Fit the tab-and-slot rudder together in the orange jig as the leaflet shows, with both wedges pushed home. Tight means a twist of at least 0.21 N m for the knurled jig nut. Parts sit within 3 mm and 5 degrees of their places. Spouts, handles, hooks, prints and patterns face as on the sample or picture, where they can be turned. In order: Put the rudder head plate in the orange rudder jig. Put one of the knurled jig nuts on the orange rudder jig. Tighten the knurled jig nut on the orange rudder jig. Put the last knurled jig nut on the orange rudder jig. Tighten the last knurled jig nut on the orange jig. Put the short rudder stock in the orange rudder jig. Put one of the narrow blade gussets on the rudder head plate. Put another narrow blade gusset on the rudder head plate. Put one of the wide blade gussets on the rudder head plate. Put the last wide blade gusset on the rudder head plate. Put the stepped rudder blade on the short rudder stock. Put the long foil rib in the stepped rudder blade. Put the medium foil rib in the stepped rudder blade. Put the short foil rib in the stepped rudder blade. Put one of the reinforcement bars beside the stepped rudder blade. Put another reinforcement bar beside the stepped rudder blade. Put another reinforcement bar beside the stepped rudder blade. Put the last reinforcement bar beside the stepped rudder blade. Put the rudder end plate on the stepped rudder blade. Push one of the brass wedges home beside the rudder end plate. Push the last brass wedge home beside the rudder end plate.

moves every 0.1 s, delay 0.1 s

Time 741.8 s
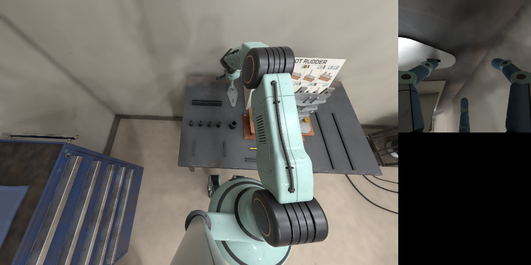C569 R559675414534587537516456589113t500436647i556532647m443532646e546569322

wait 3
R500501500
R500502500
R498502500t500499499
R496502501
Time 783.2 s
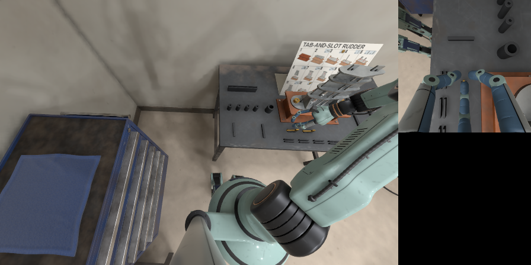C569 R630663325450586502547525585017t500484647i514508646m486508647e611547288

B499475500
B500479500
B500483500
B500487500
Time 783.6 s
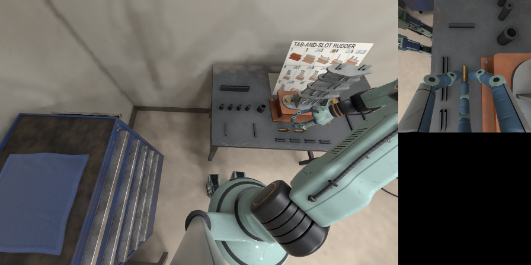C569 R630663325450586502547525585017t500484647i514508646m486508647e611547288

B500492500
hold
hold
R499501500
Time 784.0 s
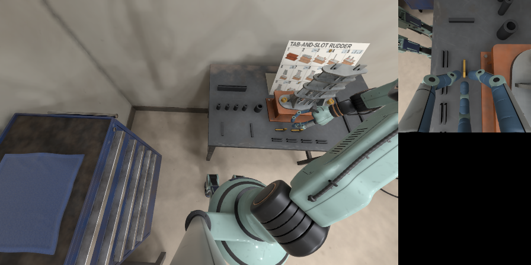C569 R630663325450586502547525585017t500484647i514508646m486508647e610547288

R500507500
R501513500
R501520500
R500522500
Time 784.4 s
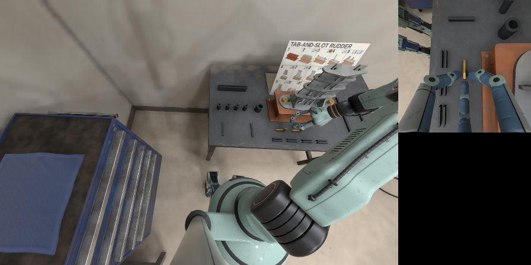C569 R630666325450586502547525585017t500484647i514508646m486508647e612549289

R500519500
R501512500
R500506499
hold
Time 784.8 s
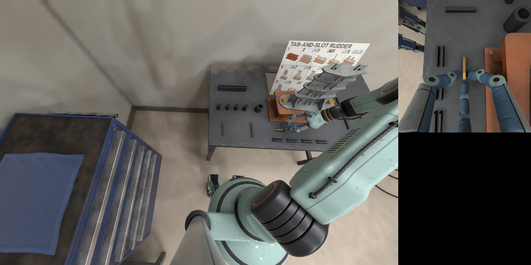C569 R630674325450586502547526585017t500484647i514508646m486508647e614554290

R500500500
hold
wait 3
R501500500
hold
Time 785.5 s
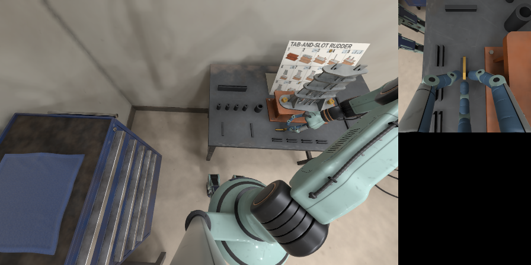C569 R630674325450586502547525585017t500484647i514508646m486508647e614554291

hold
hold
R499508500500500499500
R499517500
R499518500
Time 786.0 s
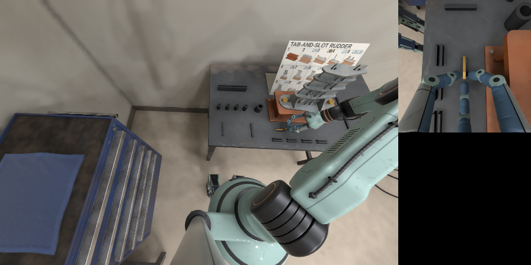C569 R630675325450587502547525585017t500484647i514508646m486508647e614555291

R499513500
R500507499
R500503500
hold
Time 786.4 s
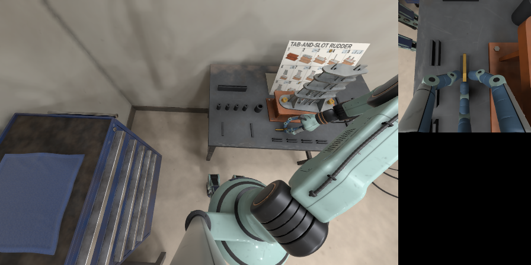C569 R630681325450587502547525585017t500484647i514508646m486508647e616559292

hold
Rt500505500i497498500m505497500
hold
Rt500505500i496498501m505497500
Rt500505500i496498500m506497499
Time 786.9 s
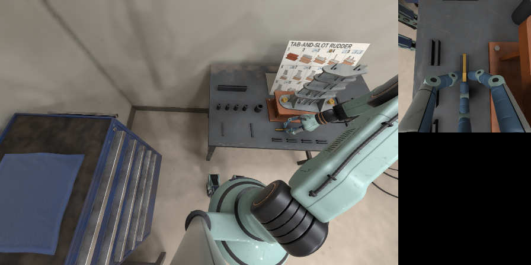C569 R630681325451587502547525585011t500487647i512507646m489506647e616559292

Rt500505500i496497500m505497500
Rt500501499i499499499m502499499
Rt500504498i494496497m505497497
Rt500507496i490494494m509495494
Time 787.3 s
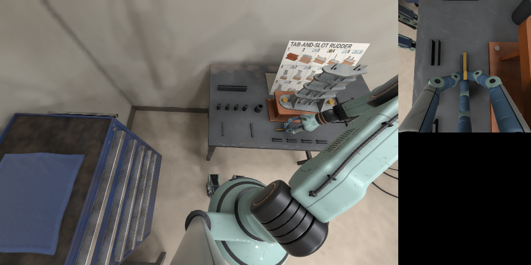C569 R630681325451587502547525585005t500490648i511506648m492505648e616559292

Rt500509495i488493493m511494493
Rt500509495
Rm509495494
Ri490492494m508495495
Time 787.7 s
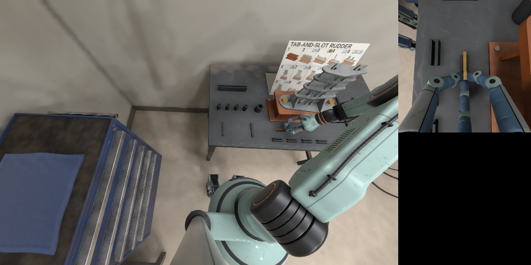C569 R630681325451587502547525585002t500491646i509506646m494504646e616559292

hold
R500498500
R500489499500501500500
R501478498500503499500
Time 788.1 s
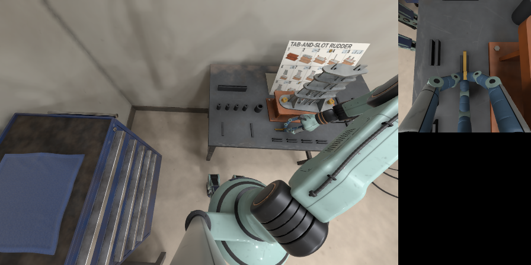C569 R630681325451587502547525585002t500491646i509506646m494503646e615559292

R502466494498511497500
R503456491497520495500
R503447488497527494500
R504441486497531494500
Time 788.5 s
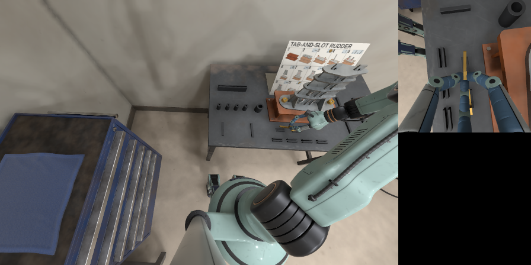C569 R631667323455589508561524575002t500491646i509506646m494503646e611545286

R505438488498533496500i491491493
R505438492500534497500
R505439502501534498500
R505441512501533499500
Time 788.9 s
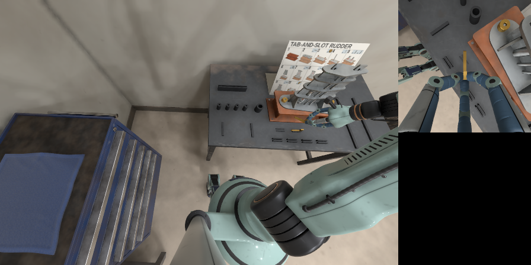C569 R633641319471592525591519536002t500491646i509506646m494503646e597523272

R505443521503533500500
R506445527505533501500
R506448527506531502500
R505451526506528503500i491491494m507496496
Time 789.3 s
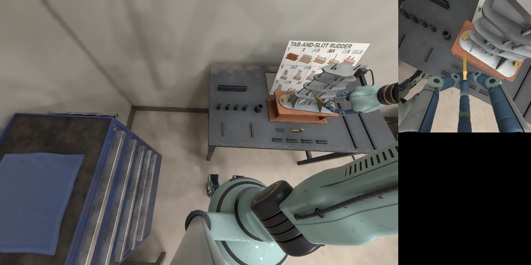C569 R636616327488591539598518488002t500491646i509506646m494503646e582512263

R505460524506524503500
R504471521505519502500
R503486519504511501500
R501500516502504501500
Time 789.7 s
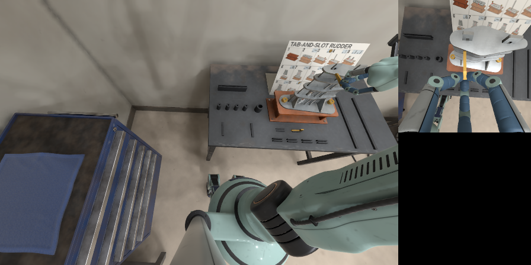C569 R639598338501587549587524456002t500491646i509505646m494503646e574508260

R501504509
hold
R500500500i493491495m504497498
Rt500507497i494492496m502498499
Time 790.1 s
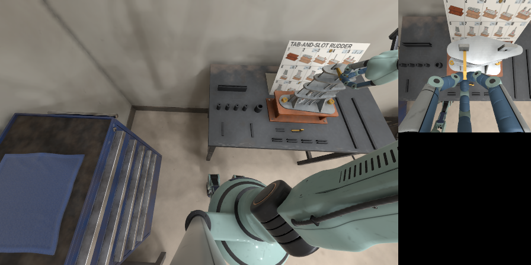C569 R639598342502587550585525453002t500491646i509505646m494503646e575509261

Rt500507496
R499502501
R499504501
R499505501499500500500
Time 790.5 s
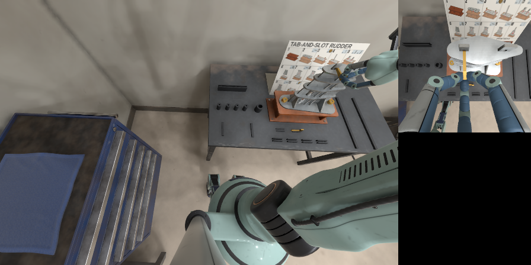C569 R639598343502586550585525453003t500490646i509505647m493504646e575509261

R500504501
R500503501
R500501500
hold
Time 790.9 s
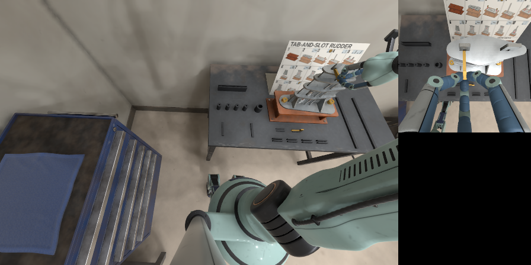C569 R639600343502587549585525453003t500490646i509505647m493503646e575510262

hold
hold
R501499501
R502498502500499500500
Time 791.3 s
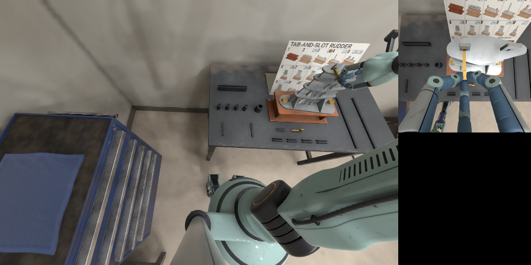C569 R639600343502587549585525453003t500490646i509505646m493503646e575510262

R502499503
R501500504
R500500504
R500500504
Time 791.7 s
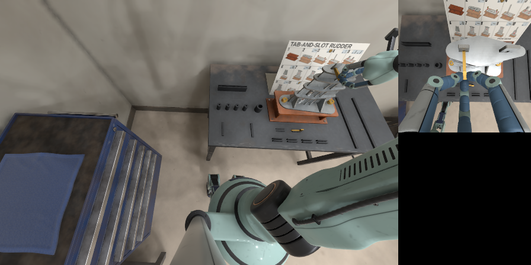C569 R639600344502587549585525454003t500490646i509505647m493503646e576510263

hold
hold
hold
hold
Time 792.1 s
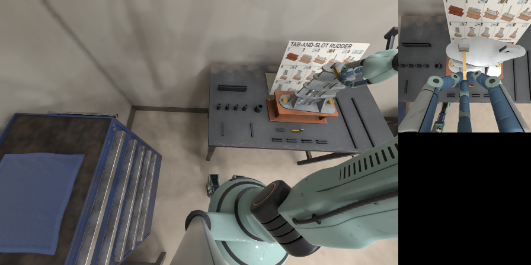C569 R640600345502587549585525454003t500490646i509505647m493503646e576510263

R499500502
R499500503
R499500503
R499500503
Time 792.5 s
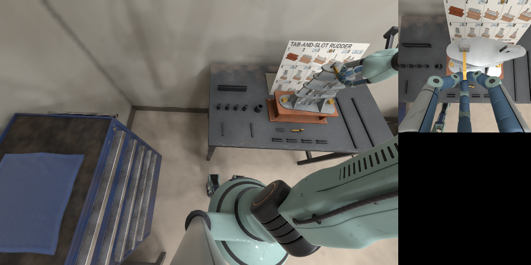C569 R639600346502587549585525454003t500490646i509505646m493503646e576510264

hold
Rt501509495i492492494m503497498
Rt501510495i492491493m504496497
Rt501510495i491490493m505496497
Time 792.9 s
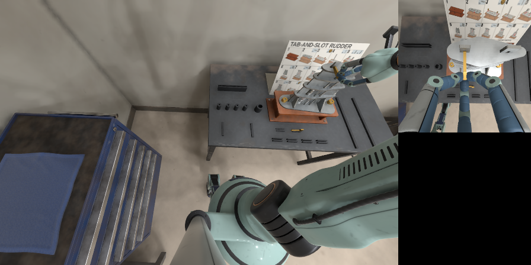C569 R639600346502587549585525454003t500491646i509506646m493504646e576511264

R500501502i491489493m506496497
R500501504t501510495i490489493m507495497
R500500506m507495496
R500500507t501510495
R500501508t501510495
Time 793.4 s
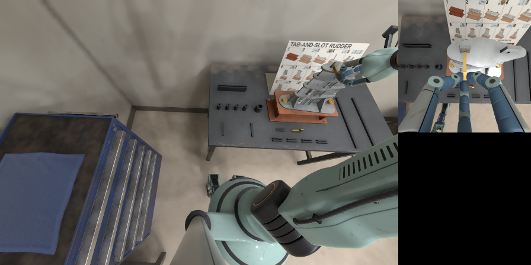C569 R639600347502587549585525454002t500491646i508506646m493504646e577511265

R500501508501500500500
hold
hold
hold
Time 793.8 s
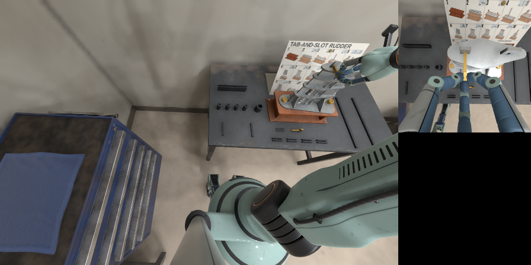C569 R639599348502587549585525454003t500491646i508506646m492504646e577511265

R501502509
R501502511
R501501513
R501501515t500508495i490492493m513493492
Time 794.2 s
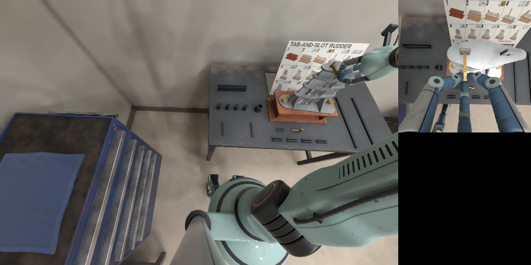C569 R639600349502587549585525454003t500492646i508507646m491505646e577511266

R501502517
R501502518
R501502518
R500502518
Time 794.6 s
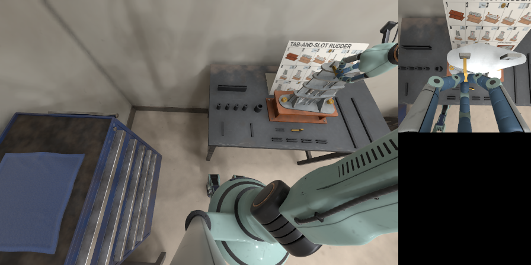C569 R639599352501587549585524454004t500493645i506509646m490506646e578512268

R501502517
R501502515
hold
R501502511
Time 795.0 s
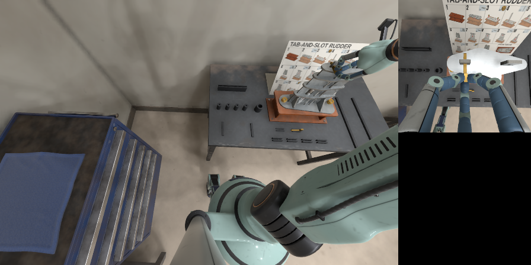C569 R639599355501587549585524454004t500493645i506509645m490506646e579513269

hold
hold
R501502512
R501502514
R501502514
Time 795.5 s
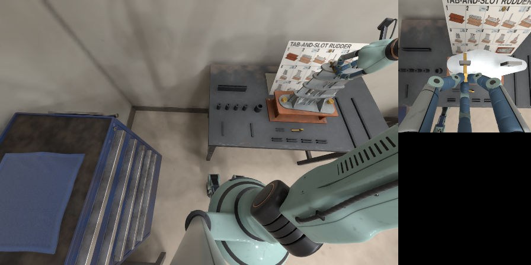C569 R639599356501587549585524454004t500493645i506509645m490506646e579513270

R501502514
hold
hold
hold
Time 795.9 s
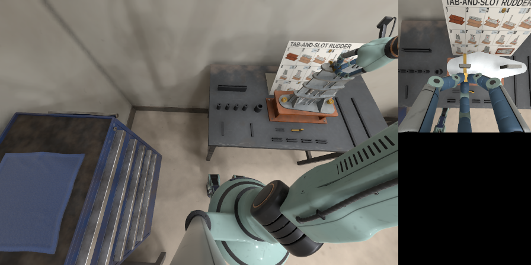C569 R640599357501587549585524454005t500492645i506509645m489506646e580514271

hold
R501502511
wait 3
R500502507
R500502504
R500501500501501500500t500507497i492490494m514491493
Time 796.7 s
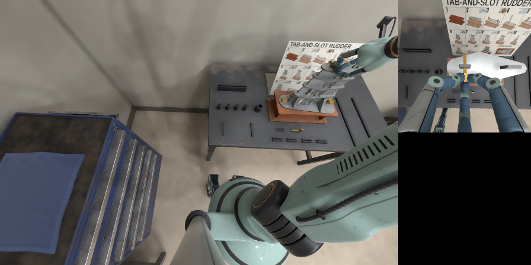C569 R639599357502587549585524454004t500492645i506509646m489506646e580514270

R500501497
R499500494m512493494
R499499492500500500500
R499499491i489493494m508496496
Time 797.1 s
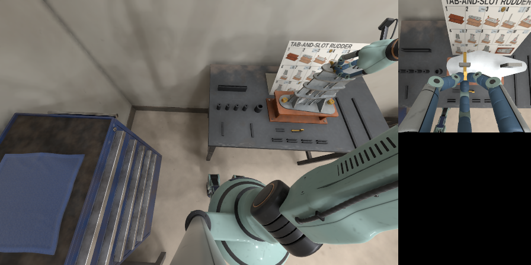C569 R639599354502587549585525453002t500491646i508507646m493504646e579513268

R500498492
R500498496500501500500
hold
hold
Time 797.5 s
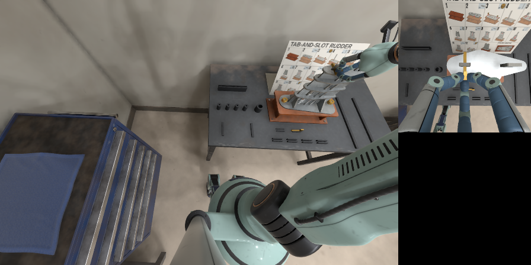C569 R639599351502587549585524452002t500491646i507507646m493504646e578512266

hold
Rt500507496i493494495m505497497
Rt500502499i497498498m502499499
Rt500499500i501501500m499501500
Rt500497500i503502500m497502500
Rt500495500i504502500m495503500
Rt500494500i506501500m494503501
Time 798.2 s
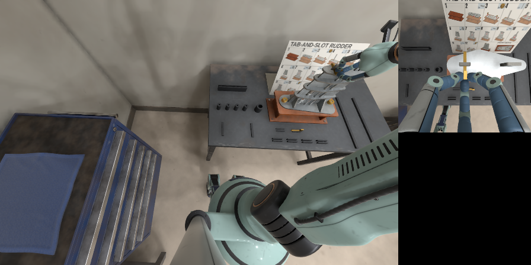C569 R639599352502587549584524452005t500489647i509509647m492505646e578512266

Ri504500500
Ri503499500
hold
Rm499501500
hold
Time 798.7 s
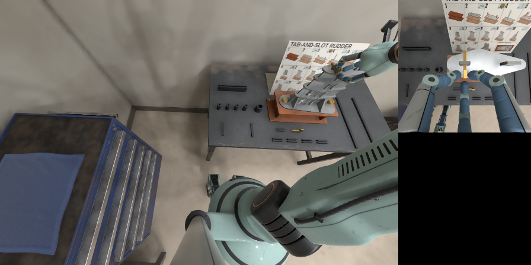C569 R639599351502587549584524452017t500483647i514509647m486508647e578512266

hold
R500491497
R500484494500499500500
R501492488498494499500
R504508482496487498500
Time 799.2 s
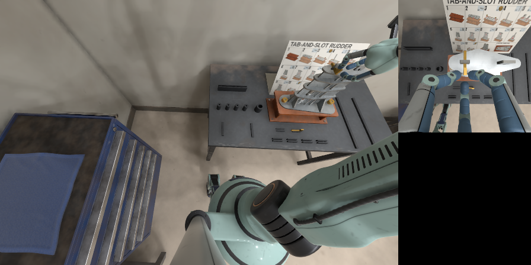C569 R639595350502587548585524454017t500483647i514509647m486508647e577511265

R507526477495480498500
R509539472494474498500
R510545469494471499500
R510548468495470499500
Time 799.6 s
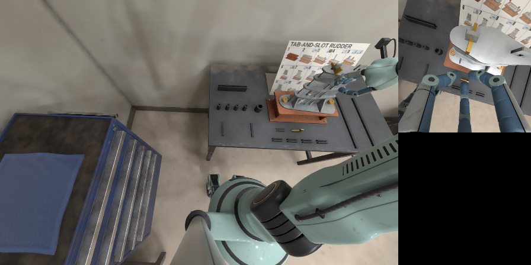C569 R642608338490591540597519482017t500483647i514509647m486508647e582513266

R510548470496470500500
R510550472497469500500
R511553479498468501500
R512554487499468503500
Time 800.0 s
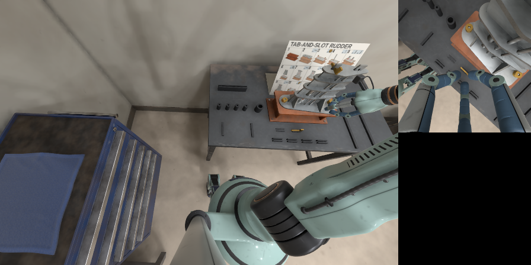C569 R646629325474593527595519526017t500483647i514509647m486508647e597522271

R513556495501469504500
R513557501502470504500
R512554504503472504500
R511550505503474505500
